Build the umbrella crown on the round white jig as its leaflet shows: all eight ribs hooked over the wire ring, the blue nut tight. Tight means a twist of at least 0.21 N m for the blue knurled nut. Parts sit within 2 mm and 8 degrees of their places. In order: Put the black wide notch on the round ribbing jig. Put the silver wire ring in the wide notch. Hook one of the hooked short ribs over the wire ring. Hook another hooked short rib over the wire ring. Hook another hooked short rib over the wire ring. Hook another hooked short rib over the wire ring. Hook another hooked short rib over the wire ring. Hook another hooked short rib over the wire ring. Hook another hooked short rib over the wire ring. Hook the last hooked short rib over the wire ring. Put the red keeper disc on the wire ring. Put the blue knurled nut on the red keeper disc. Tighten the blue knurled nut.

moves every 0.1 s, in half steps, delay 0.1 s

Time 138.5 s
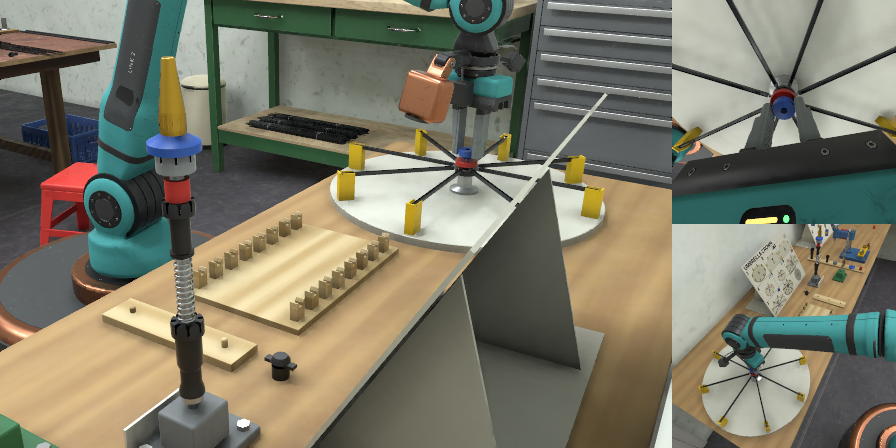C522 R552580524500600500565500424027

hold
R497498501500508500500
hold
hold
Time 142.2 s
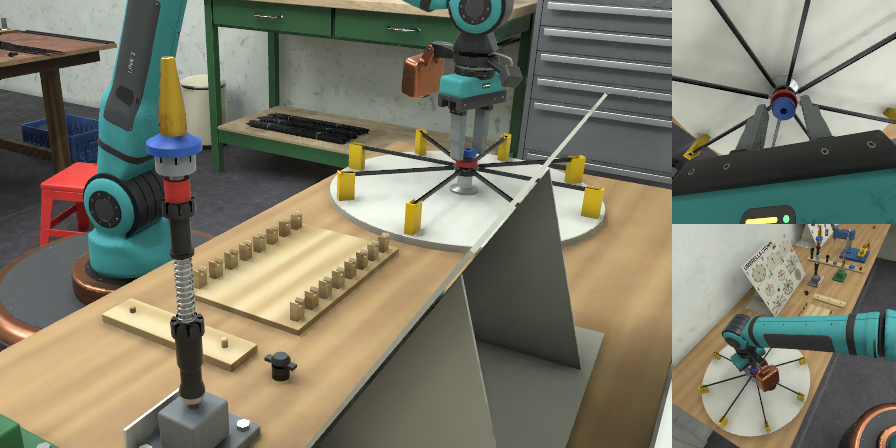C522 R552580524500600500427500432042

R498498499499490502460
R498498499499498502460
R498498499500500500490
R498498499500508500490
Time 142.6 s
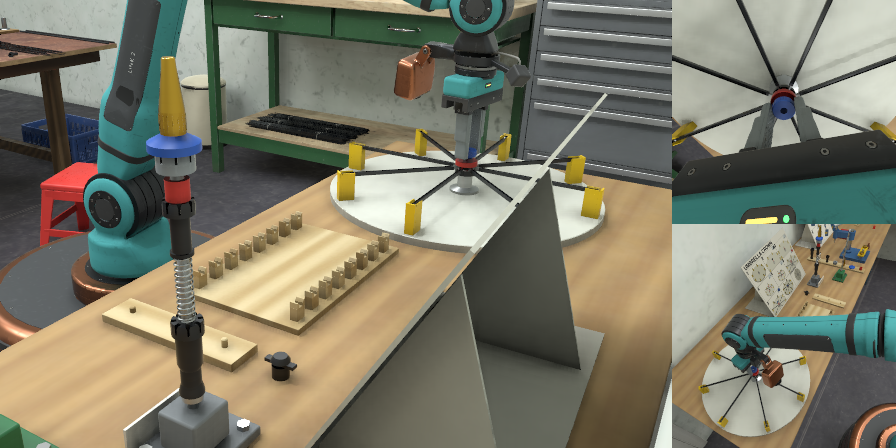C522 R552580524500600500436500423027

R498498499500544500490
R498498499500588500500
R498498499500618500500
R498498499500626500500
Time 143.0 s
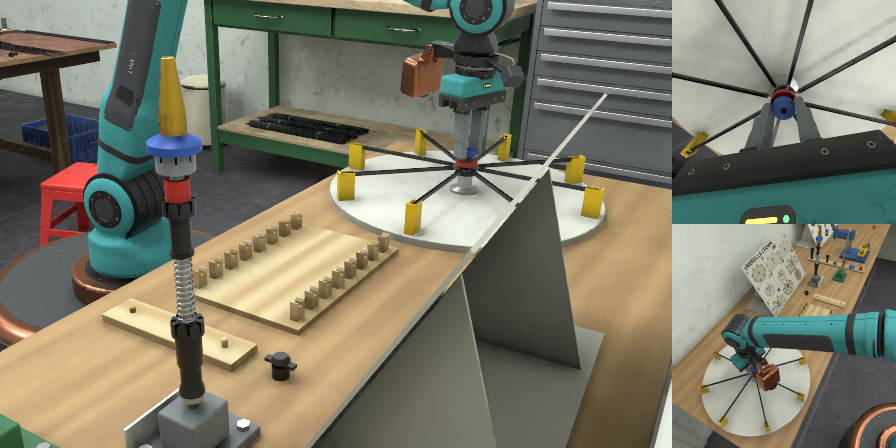C522 R552580524500600500420500440027

R498498499500628500500
R496498498500628500500
R496498498500628500500
R496498498500626500500
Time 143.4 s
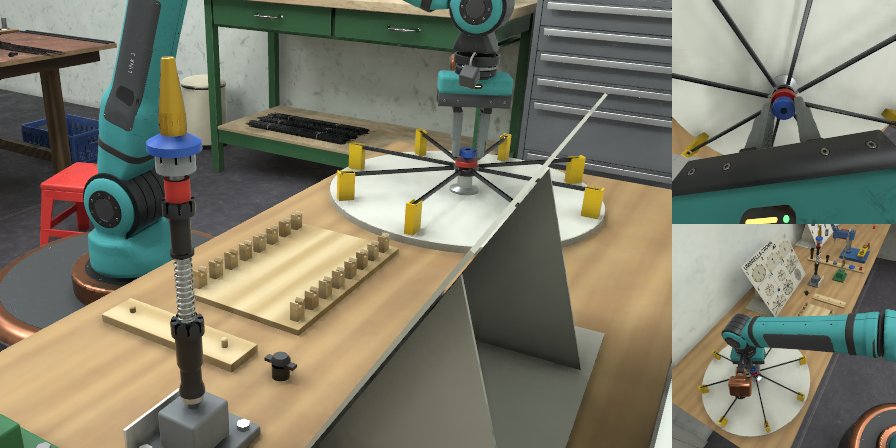C522 R552580524500600500401500517027

R496498500500626500500
R496498500500628500500
R496498500500628500500
R496498500500628500500
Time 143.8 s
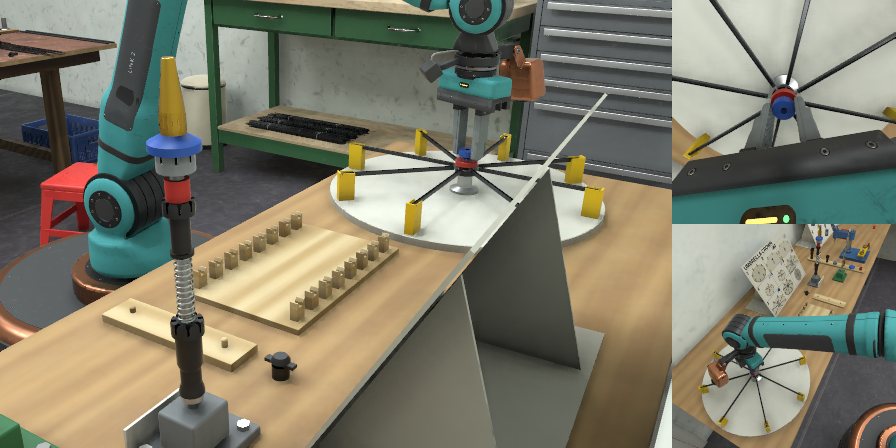C522 R552580524501600500444500583027

R496498500500626500500
R496498500500626500500
R496498500500628500500
R496498500502628501500
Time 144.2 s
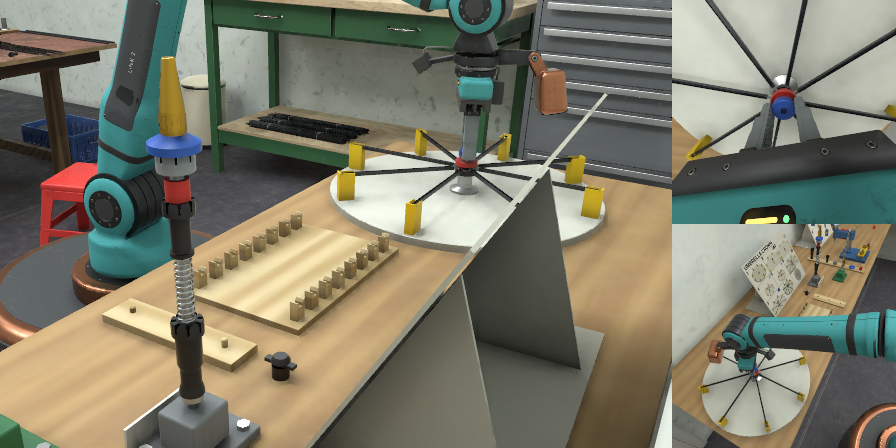C522 R552580524501600500521500598027

R496498500502628501500
R496498500500626500500
R496498500500628500500
R496498500500628500500
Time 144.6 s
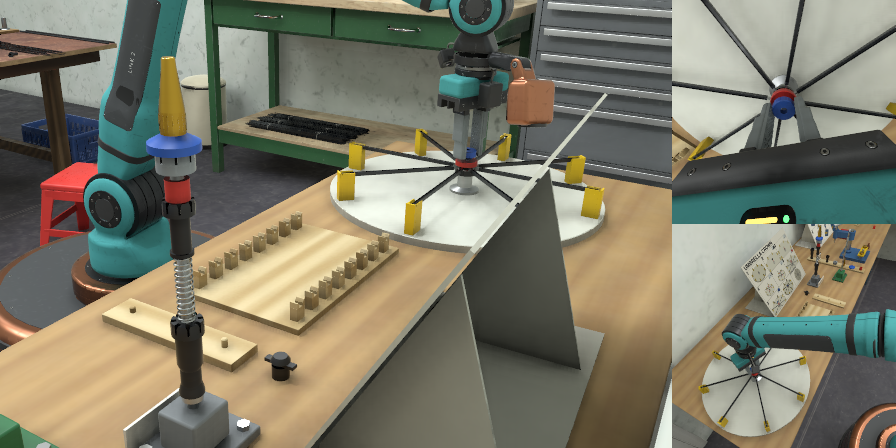C522 R552580524500600500585500552027

R496498500500628500500
R497498501500626500500
R497498501500626500500
R497498501500626500500
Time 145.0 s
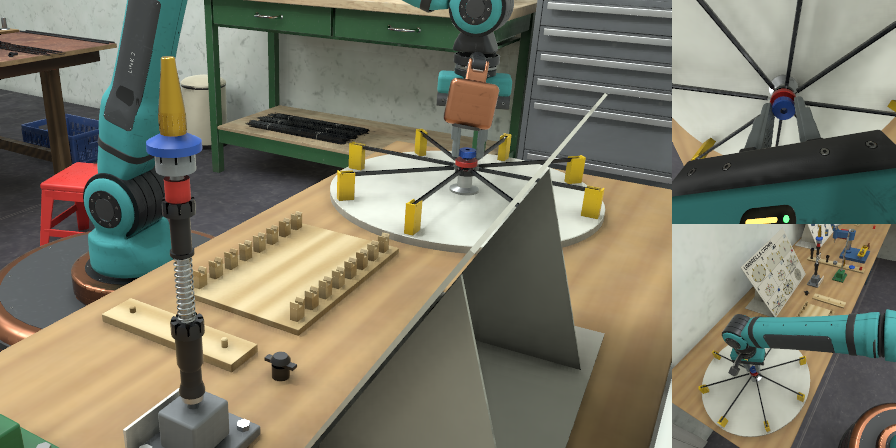C522 R552580524500600499597500474027

R497498501500626500500
R497498501500620500500
R497498501500582500500
hold
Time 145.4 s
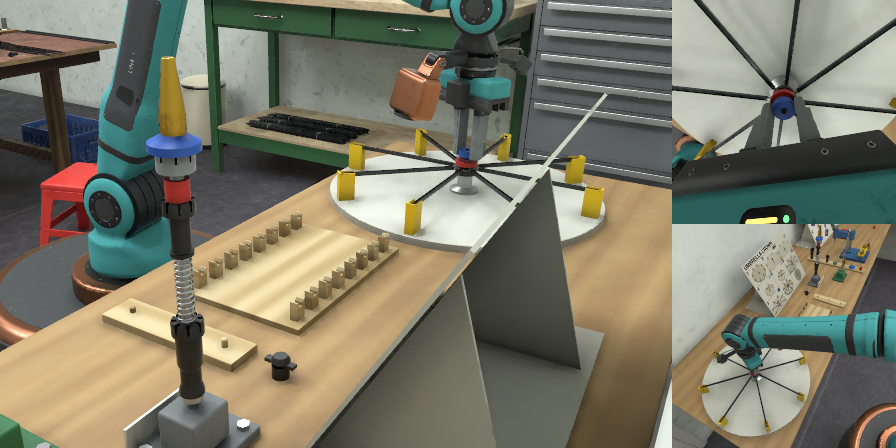C522 R552580524500600500549500413027

R497498501500508500500
hold
hold
R497498501501500498510
hold
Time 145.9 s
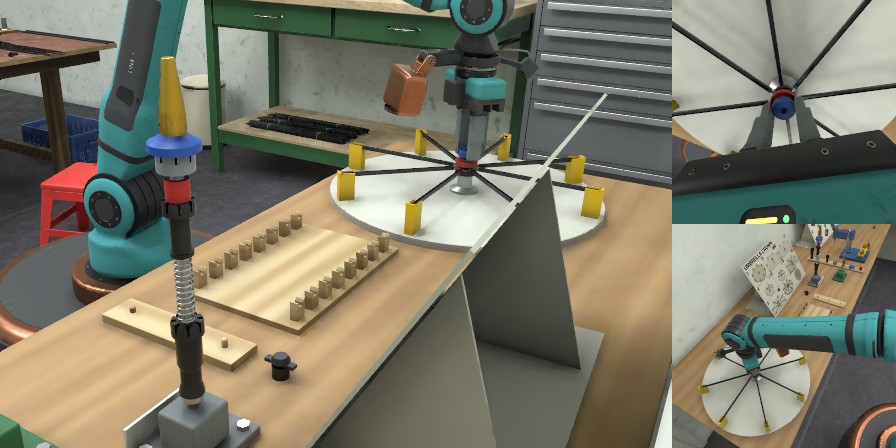C522 R552580524499600500534500406027

hold
hold
R498496499500492500505
R498496499500454500500
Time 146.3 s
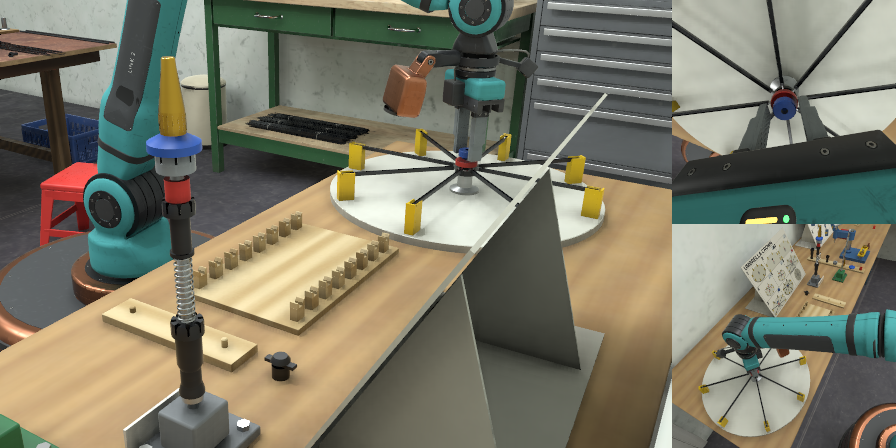C522 R552580524500600500534500406037

R498496499500410500500
R497498501500380500500
R497498501500370500500
R497498501500370500500
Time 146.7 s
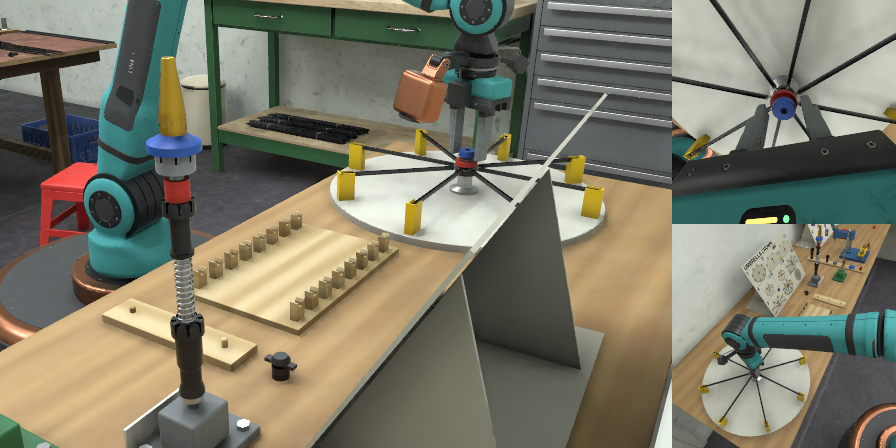C522 R552580524500600500572500430042

R498496499498370499500
R498496499499370497500
R496496500501370498500
R496496500500370500500
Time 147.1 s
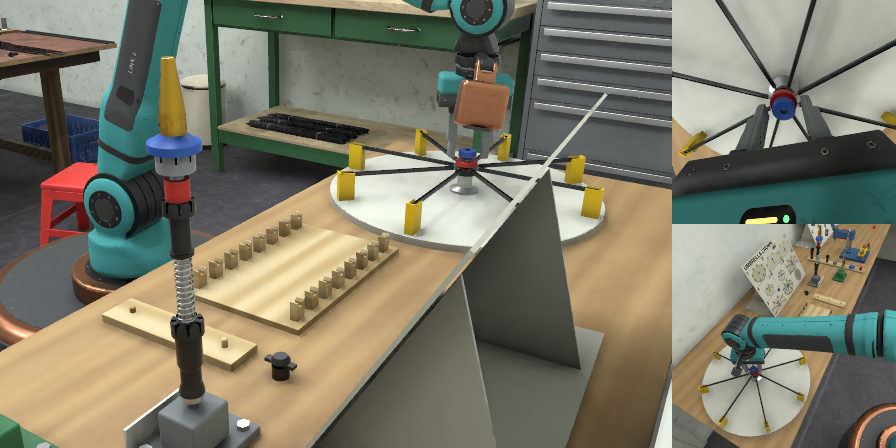C522 R552580524500600500600500506042

R497498501500370500500
R498498499501368498500
R498498499501370498500
R498496499501370498500
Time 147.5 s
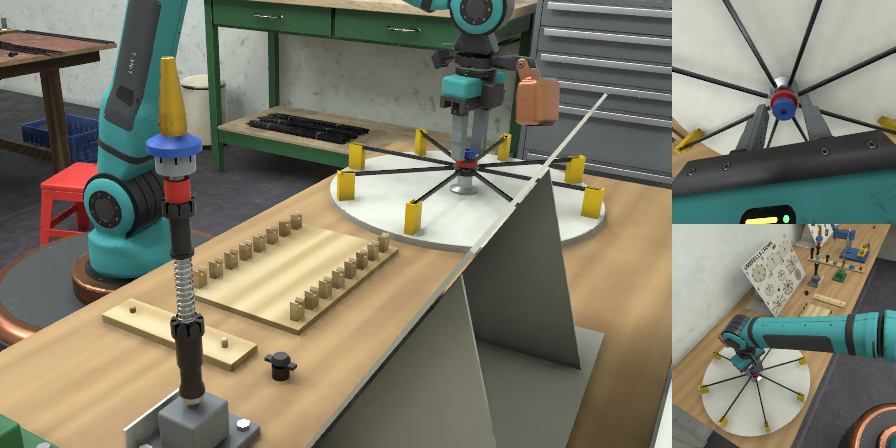C522 R552580524500600500562500578042

R497496501500370500500
R497496501500370500500
R497498501500370500500
R498498499501370498500
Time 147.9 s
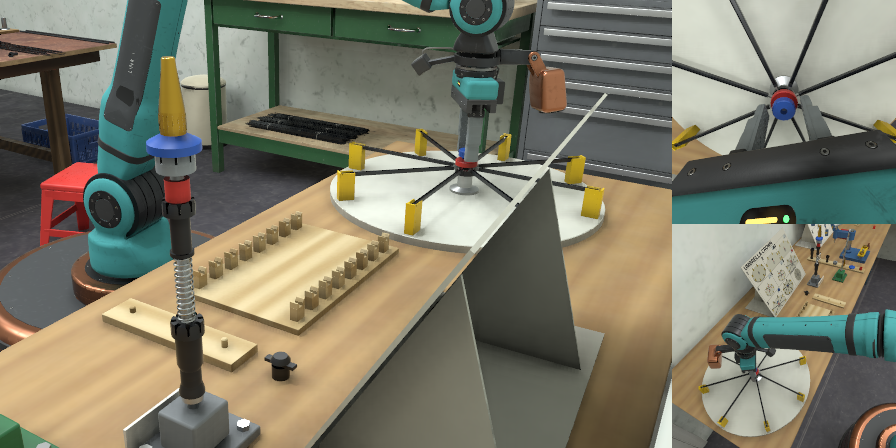C522 R552580524500600500484500599042

R498498499501370498500
R498496499502370501500
R497496501500370500500
R497496501500370500500
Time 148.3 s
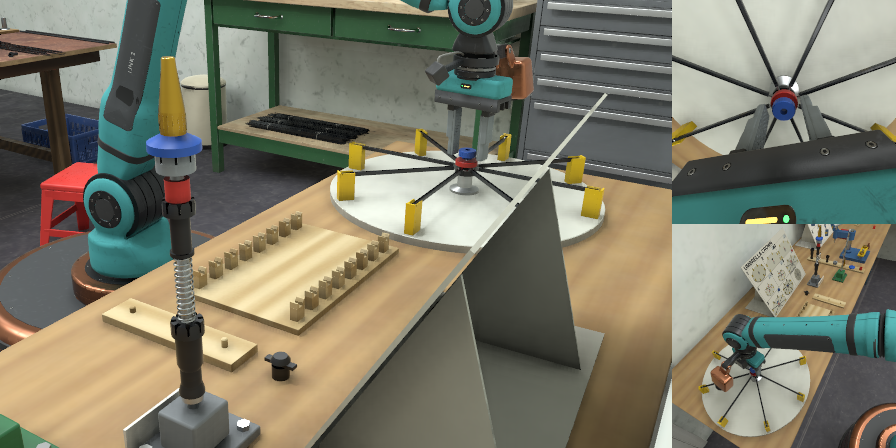C522 R552580524500600500416500555042

R496498500500370500500
R498498499500370500500
R498498499499372502500
R498496499499392502500
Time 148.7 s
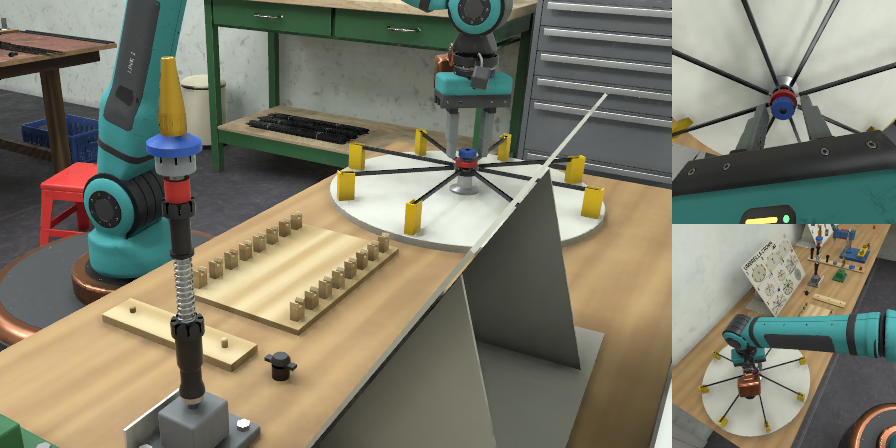C522 R552580524500600500403500475042

R497496501500418500500
R497498501500450500500
R497498501500472500460
R498496499500488500460
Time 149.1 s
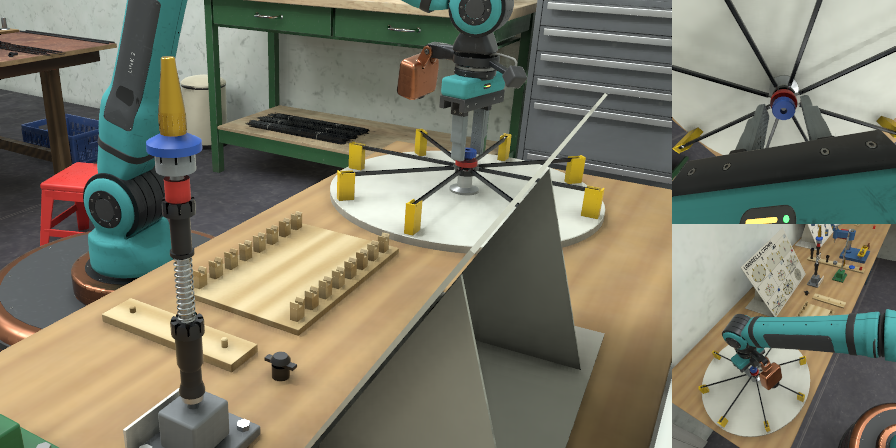C522 R552580524500600500432500426042

R498496499500496500470
hold
R498496499500508500500
R498496499500546500500
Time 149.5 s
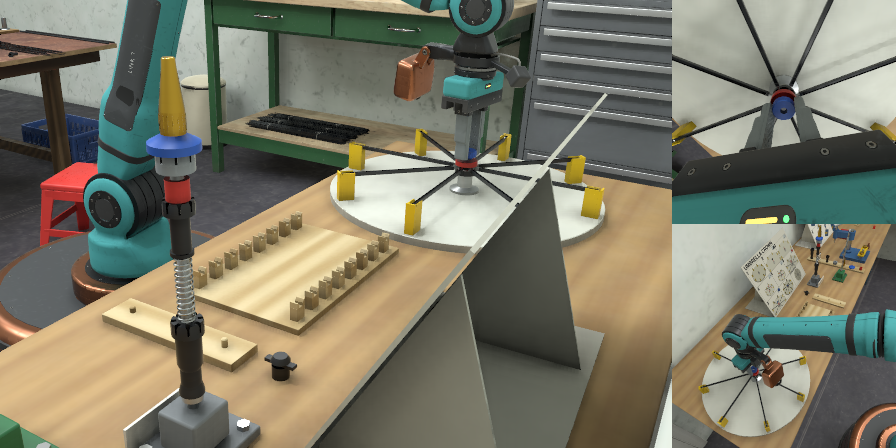C522 R552580524500600500437500423027

R498496499500588500500
R498496499500618500500
R498496499500626500500
R498496499500628500500
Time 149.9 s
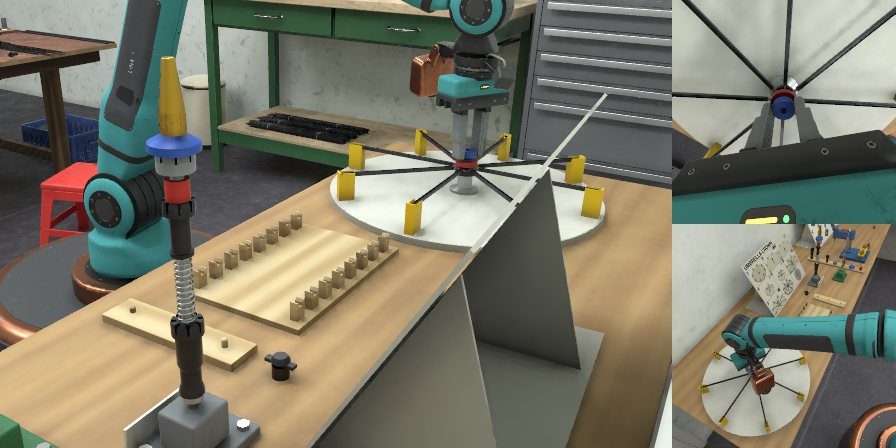C522 R552580524500600500410500457027

R496496498500628500500
R496496498500628500500
R496496498500628500500
R496496498500630500500
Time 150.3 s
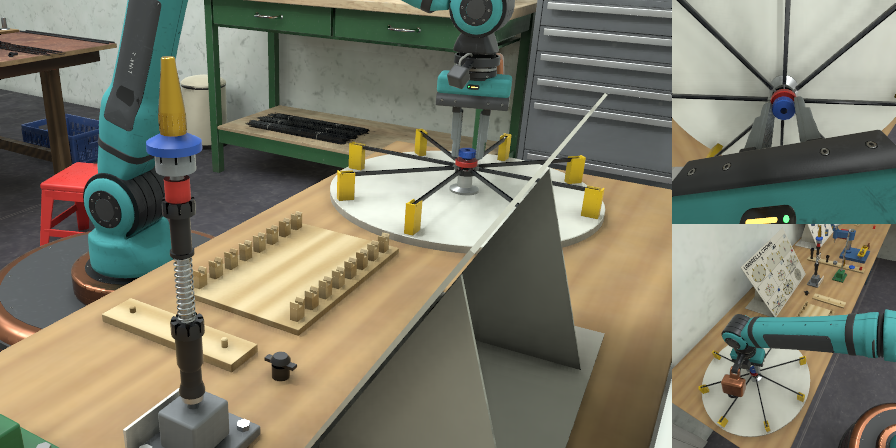C522 R552580524500600500406500535027

R496496498500630500500
R496496500500628500500
R496496500500628500500
R496496500500628500500
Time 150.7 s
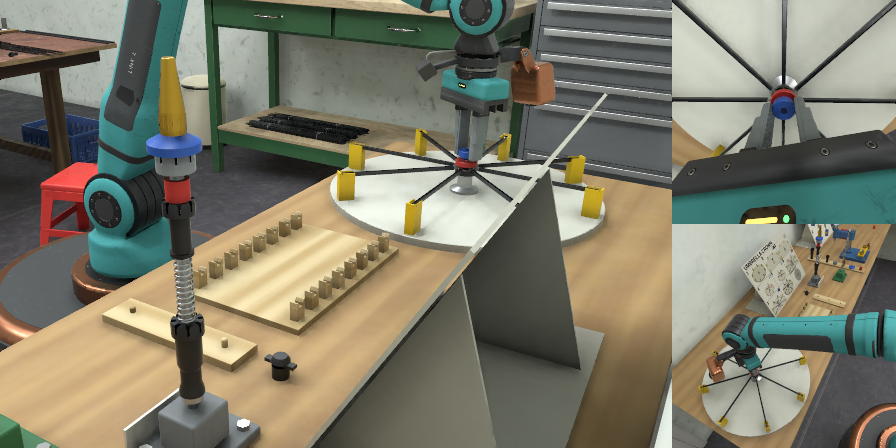C522 R553580524500600500461500592027

R496496500500628500500
R496496500500628500500
R496496500500628500500
R496496500500628500500
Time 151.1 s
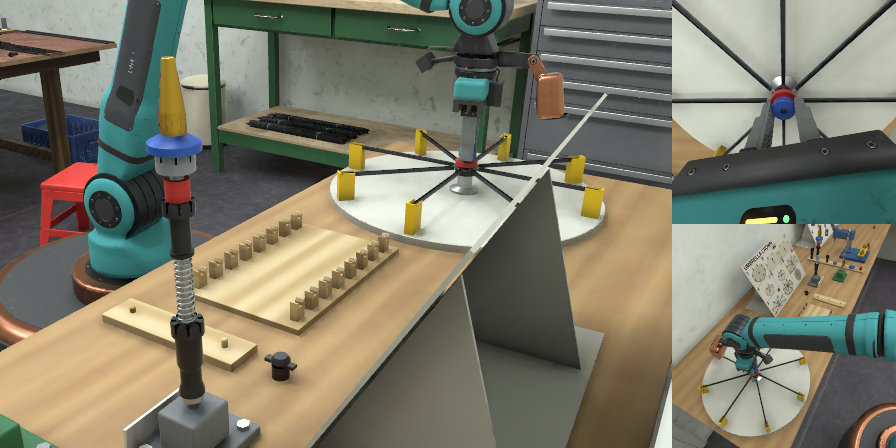C522 R553580524500600500540500592027

R496496500500628500500
R496496500500628500500
R496496500500628500500
R496496500500628500500
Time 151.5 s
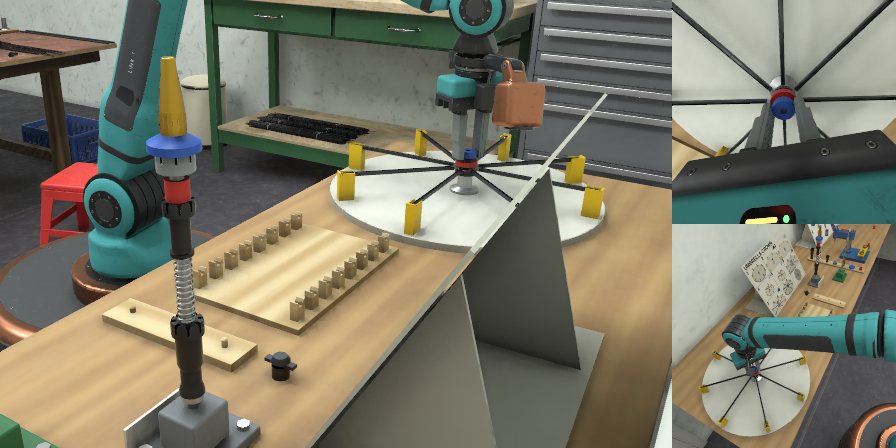C522 R552580524500600499594500535027

R497496501500628500500
R497496501500628500500
R497496501500628500500
R497496501501628498500
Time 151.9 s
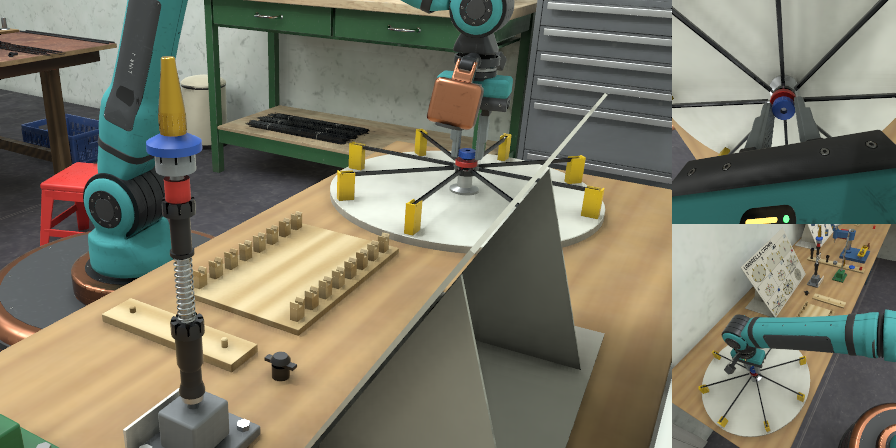C522 R552580524500600499590500456027

R497496501501620498500
R497496501500582500500
R497496501500538500500
hold
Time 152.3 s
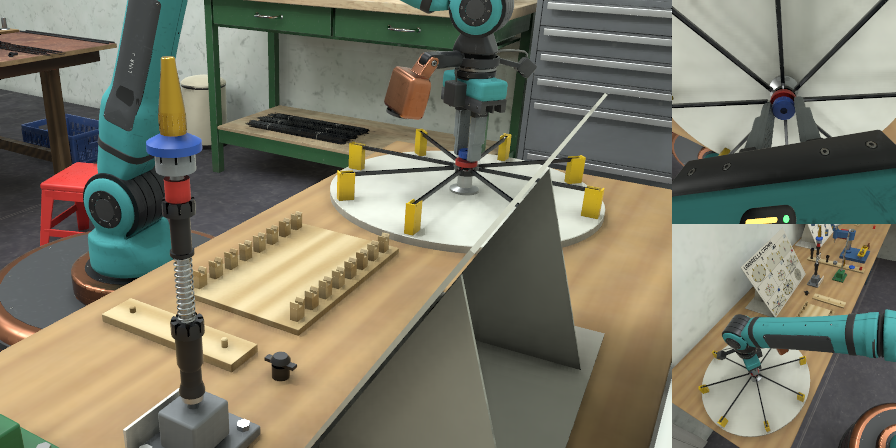C522 R552580524500600500537500407027

hold
hold
R497496501500500500510
hold
hold
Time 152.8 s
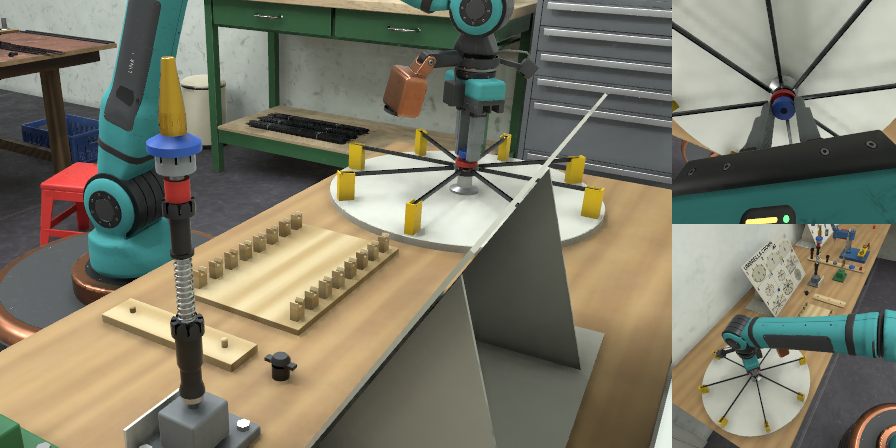C522 R552580524500600500534500406027

hold
R498498499500476500505
R498498499500432500500
R498498499500392500500
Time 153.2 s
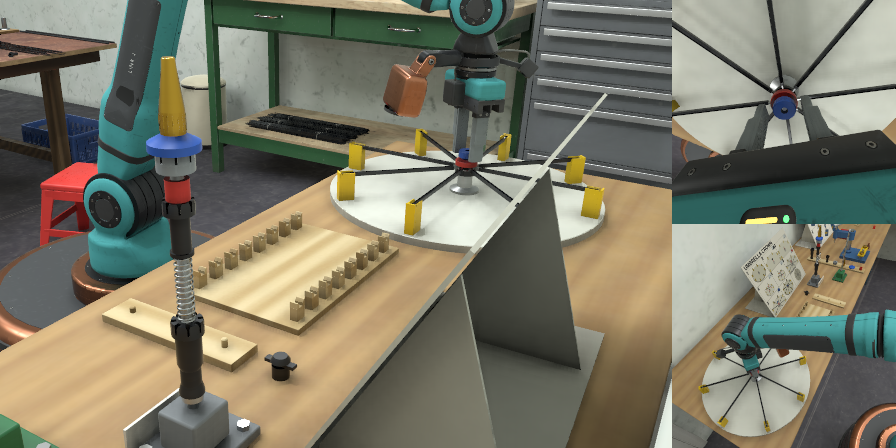C522 R552580524499600500537500407042

R497498501501372498500
R497496501501368498500
R497496501500368500500
R498496499498370499500
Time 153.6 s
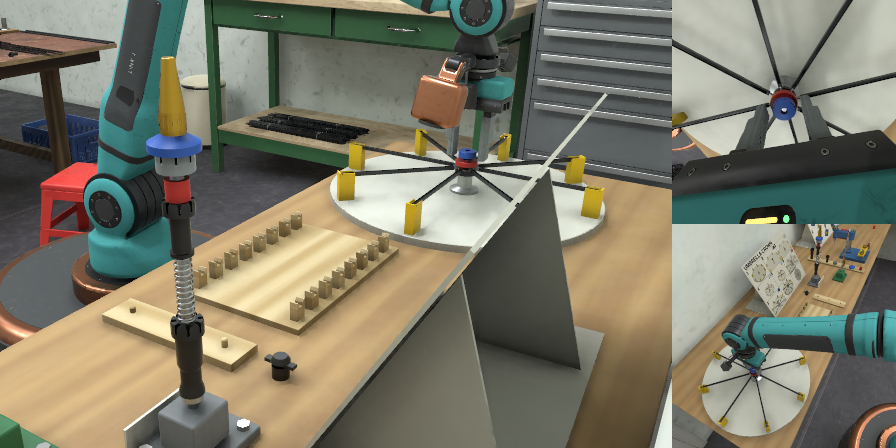C522 R552580524500600500590500456042

R498498499500370500500
R496498500501370498500
R497496501501370498500
R497496501501370498500
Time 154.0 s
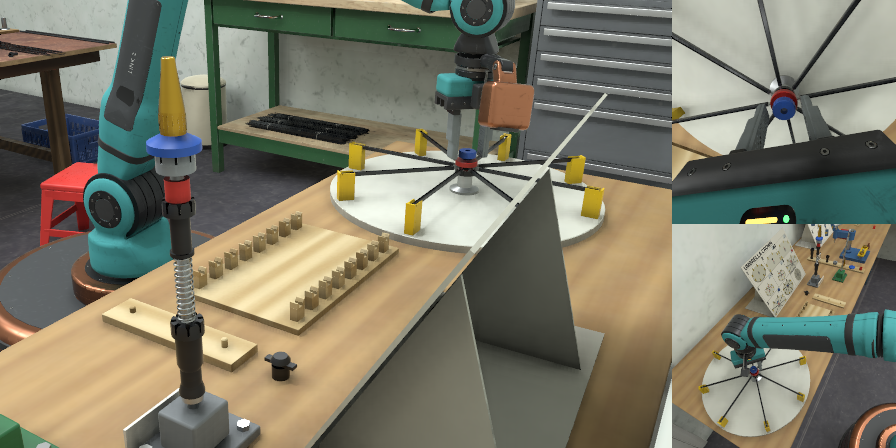C522 R552580524499600500593501537042

R498496499500370500500
R498498499500370500500
R498498499501370498500
R497498501501370498500
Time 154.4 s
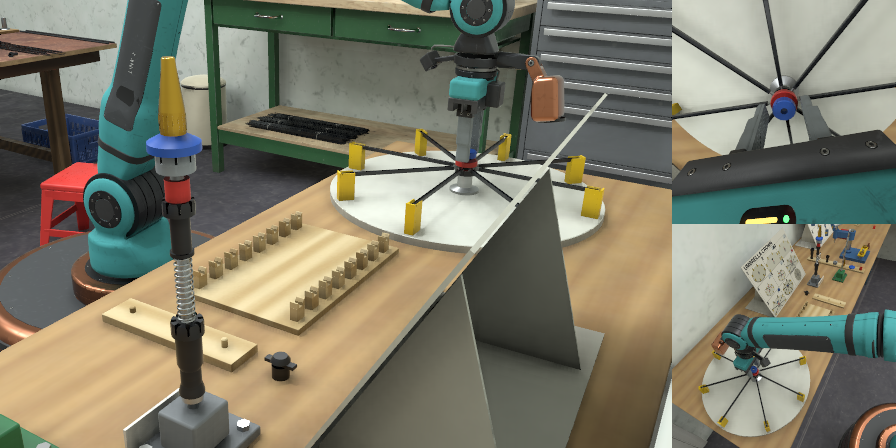C522 R552580524499600500535500594042

R496496500501370498500
R497496501500370500500
R498496499500370500500
R498498499500370500500
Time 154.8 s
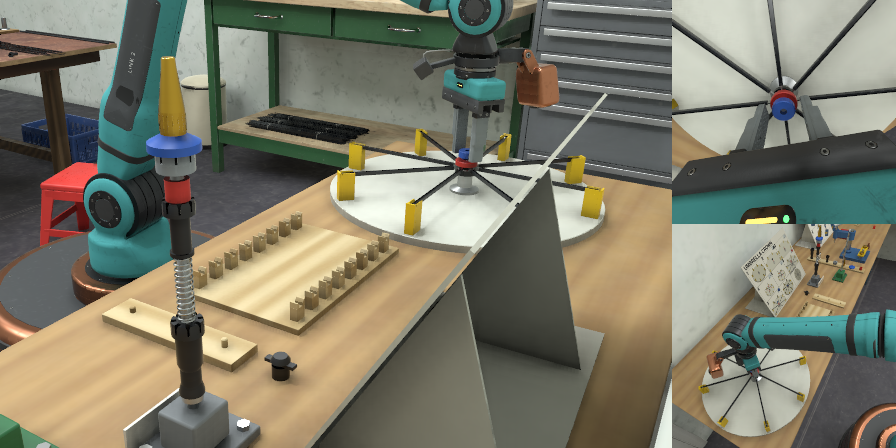C522 R552580524500600500455500589042

R498498499502370501500
R497498501502370501500
R497498501500370500500
R497496501500370500500
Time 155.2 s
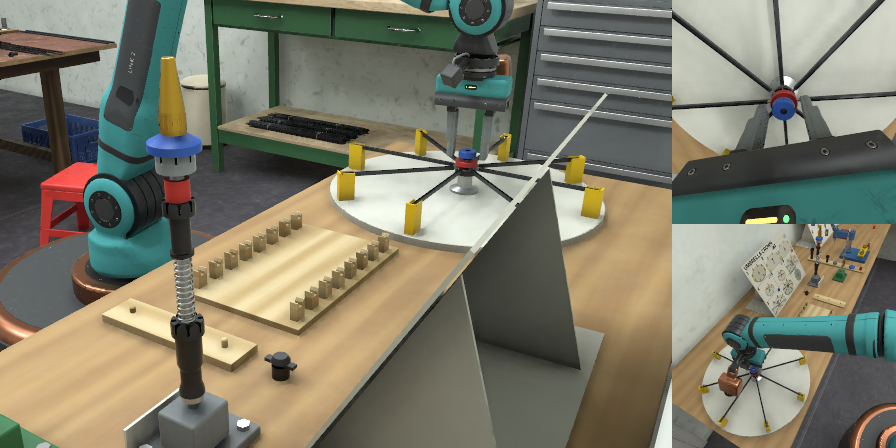C522 R552580524500600500404500526042

R498496499500370500500
R498496499500382500500
R498498499500404500500
R497496501500434500500
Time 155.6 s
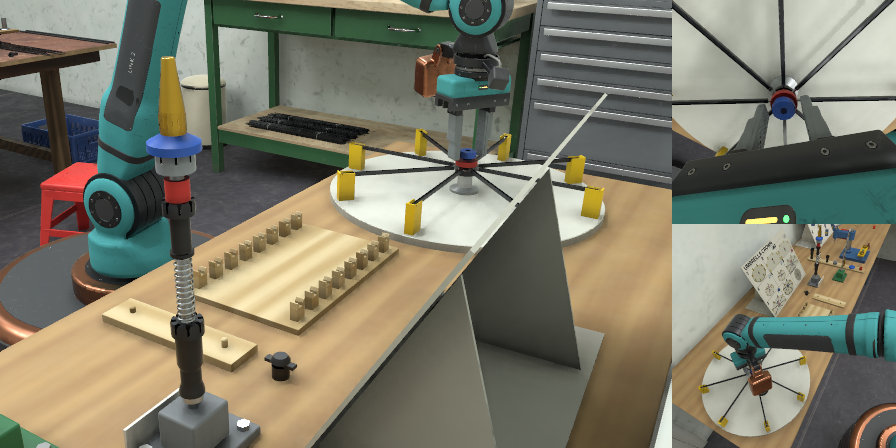C522 R552580524500600500415500448042

R497498501499460502500
R497498501499482502460
R498498499500494500460
R498496499500500500464
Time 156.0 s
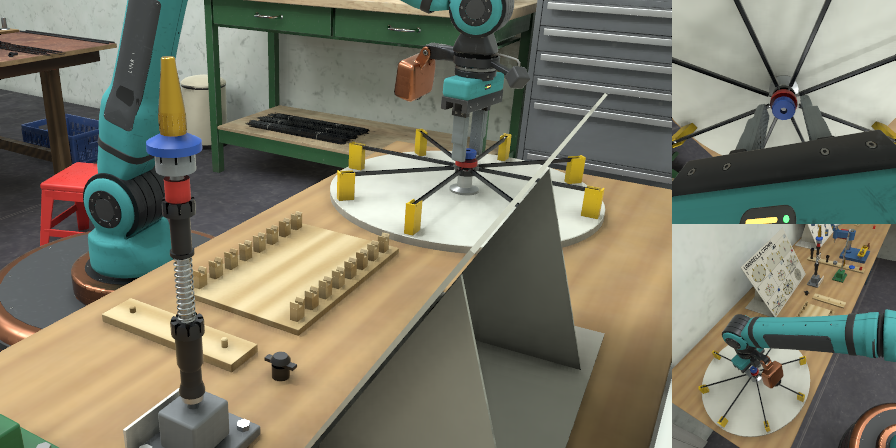C522 R552580524500600500436500423036

hold
R498496499500524500500
R498496499500566500500
R498496499501606498500
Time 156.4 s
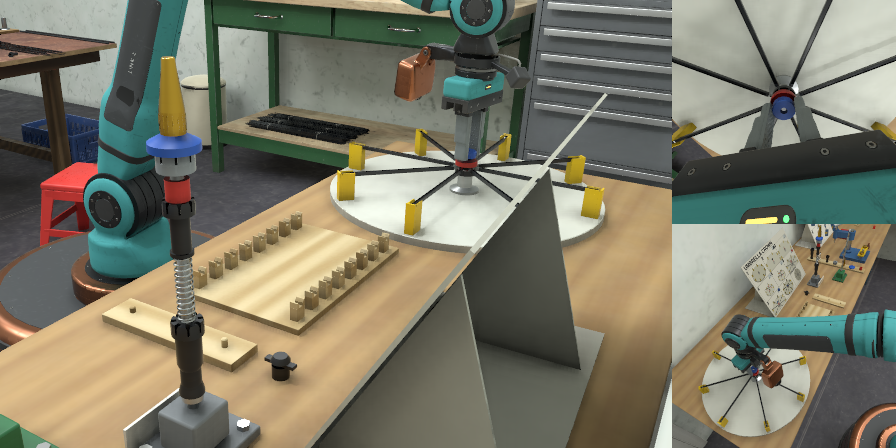C522 R552580524499600500434500425027

R498496499501624498500
R498496499500628500500
R498496499498628499500
R496496498498628499500
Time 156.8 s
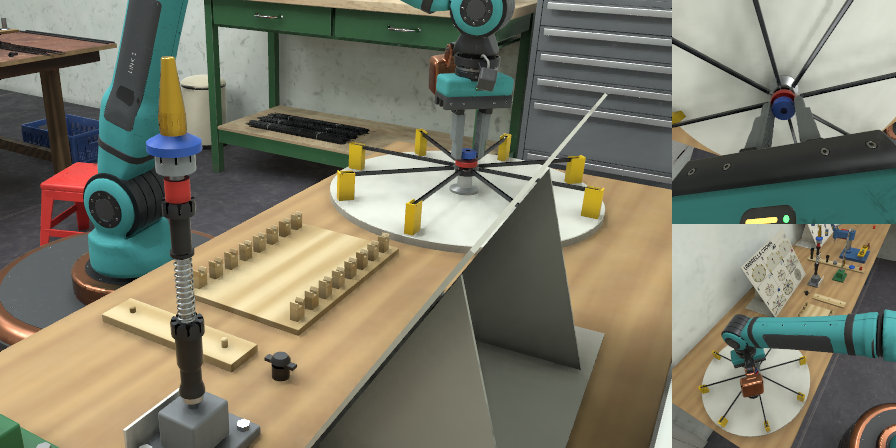C522 R552580524499600500401500486027

R496496498498628499500
R496496498500626500500
R496496498500626500500
R496496500500626500500
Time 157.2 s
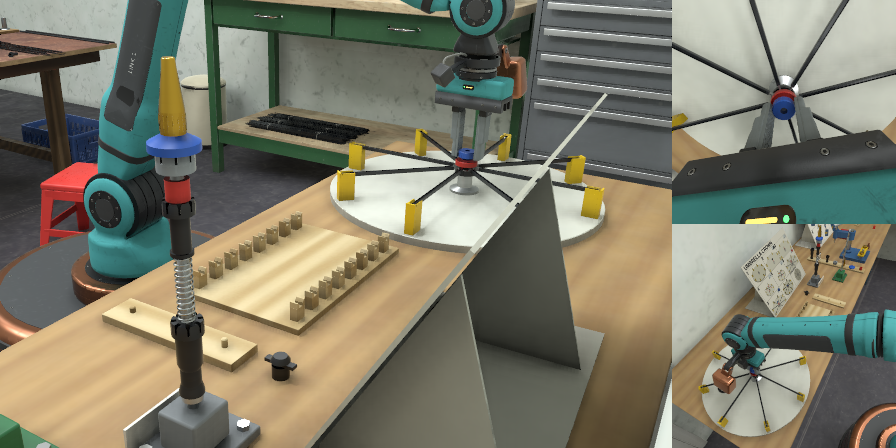C522 R552581524500600500422500563027

R496496500500626500500
R496496500500626500500
R496496500500628500500
R496496500500628500500
